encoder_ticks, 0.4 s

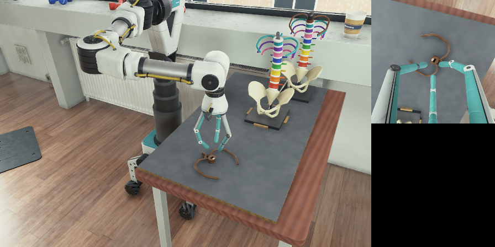R joints 79 77 -80 94 -93 85 36, 489 -432 822, -1 2 -100, -95 33 1, 37, tips 0 -25 200, 22 13 200, -21 12 199. Torso joints 289. Base. Camera 824 -1169 1451, -43 71 -55, 87 50 -4
2950,2925,1136,3122,989,3012,2460,37,0,-25,200,22,13,200,-21,12,199,289,0,0,2048

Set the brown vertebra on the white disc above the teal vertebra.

2986,2931,1064,3115,984,2973,2450,37,0,-25,200,22,12,199,-22,12,199,286,0,0,2048
